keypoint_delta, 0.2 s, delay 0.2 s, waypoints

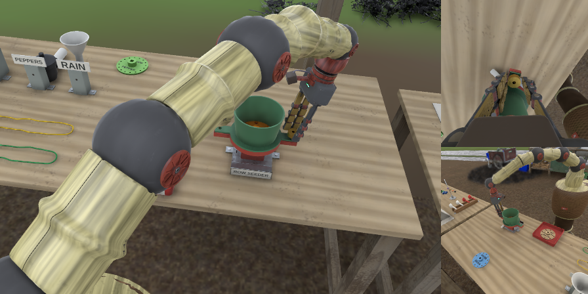R 247 713 793, -20 98 -4, 18 0 -98, 35. Camera 829, 4 71 71, 100 -5 0

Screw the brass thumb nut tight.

R500501503499501486503501506
